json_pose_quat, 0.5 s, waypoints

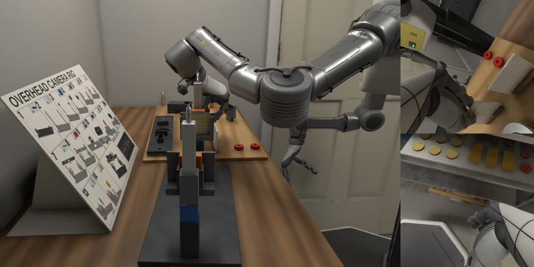R 300 -20 556, -62 1 -78, 73 36 -58, 104, tips 9 -10 133, 25 112 135, 7 113 135, -11 113 131. L 509 366 891, 32 -35 -88, 80 60 5, 0, tips 17 -40 134, 26 -56 135, 7 -56 135, -11 -44 65. Base. Camera 7 1220 1177, 51 -79 -33, -84 -54 0
{"right": {"position": [0.300, -0.020, 0.556], "rotation": [0.275, -0.535, -0.778, 0.182], "gripper": 0.104, "thumb": [0.009, -0.010, 0.133], "index": [0.025, 0.112, 0.135], "middle": [0.007, 0.113, 0.135], "ring": [-0.011, 0.113, 0.131]}, "left": {"position": [0.509, 0.366, 0.891], "rotation": [0.229, 0.441, 0.863, -0.088], "gripper": 0.000, "thumb": [0.017, -0.040, 0.134], "index": [0.026, -0.056, 0.135], "middle": [0.007, -0.056, 0.135], "ring": [-0.011, -0.044, 0.065]}, "base": [0.000, 0.000, 0.000]}

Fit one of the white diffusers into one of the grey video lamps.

{"right": {"position": [0.299, -0.020, 0.556]}, "left": {"position": [0.494, 0.383, 0.982], "rotation": [0.229, 0.411, 0.879, -0.079], "gripper": 0.001, "thumb": [0.017, -0.052, 0.130], "index": [0.024, -0.049, 0.133], "middle": [0.006, -0.051, 0.133], "ring": [-0.011, -0.046, 0.061]}}
